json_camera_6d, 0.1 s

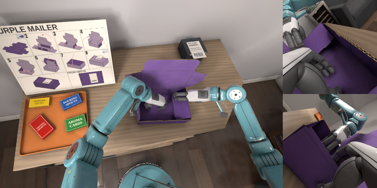R 193 22 719, -41 11 90, -91 -12 -40, 45, tips 15 17 124, 21 78 126, 4 76 125. L 61 65 722, -8 40 91, -100 2 -9, 35, tips 16 -23 123, 21 -71 125, 4 -75 125. Base. Camera 694, 8 -41 -91
{"right": {"position": [0.193, 0.022, 0.719], "rotation": [-0.062, 0.987, -0.150, -0.909, -0.118, -0.401], "gripper": 0.045, "thumb": [0.015, 0.017, 0.124], "index": [0.021, 0.078, 0.126], "middle": [0.004, 0.076, 0.125]}, "left": {"position": [0.061, 0.065, 0.722], "rotation": [0.052, 0.915, -0.401, -0.996, 0.016, -0.093], "gripper": 0.035, "thumb": [0.016, -0.023, 0.123], "index": [0.021, -0.071, 0.125], "middle": [0.004, -0.075, 0.125]}, "base": [0.000, 0.000, 0.000]}

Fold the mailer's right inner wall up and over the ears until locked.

{"right": {"position": [0.194, 0.025, 0.730], "rotation": [-0.085, 0.993, -0.076, -0.920, -0.108, -0.376], "gripper": 0.038, "thumb": [0.015, 0.024, 0.123], "index": [0.021, 0.074, 0.125], "middle": [0.004, 0.074, 0.124]}, "left": {"position": [0.056, 0.072, 0.734], "rotation": [0.054, 0.912, -0.407, -0.995, 0.013, -0.101], "gripper": 0.041, "thumb": [0.016, -0.018, 0.124], "index": [0.021, -0.075, 0.125], "middle": [0.004, -0.075, 0.125]}, "base": [0.000, 0.000, 0.000]}
